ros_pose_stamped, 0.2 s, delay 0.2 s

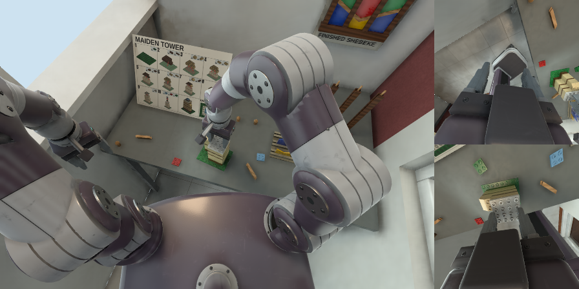R 361 -29 148, 0 0 -100, -49 -87 0, 47. L 283 345 228, 0 0 -100, 57 -82 0, 71. Base. Camera 6 -3 784, 47 -3 -88, -6 -100 0
right_pose: {position: {x: 0.3607, y: -0.0290, z: 0.1480}, orientation: {x: -0.967, y: 0.255, z: 0.001, w: 0.001}}
right_gripper: {position: 0.0470}
left_pose: {position: {x: 0.2829, y: 0.3449, z: 0.2283}, orientation: {x: 0.954, y: 0.298, z: -0.001, w: 0.002}}
left_gripper: {position: 0.0711}
base: {forward: 0.0000, left: 0.0000, turn_left: 0.000}

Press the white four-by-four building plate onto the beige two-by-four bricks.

right_pose: {position: {x: 0.3608, y: -0.0293, z: 0.1444}, orientation: {x: -0.967, y: 0.256, z: 0.001, w: 0.002}}
right_gripper: {position: 0.0358}
left_pose: {position: {x: 0.2829, y: 0.3448, z: 0.2281}, orientation: {x: 0.954, y: 0.298, z: -0.001, w: 0.001}}
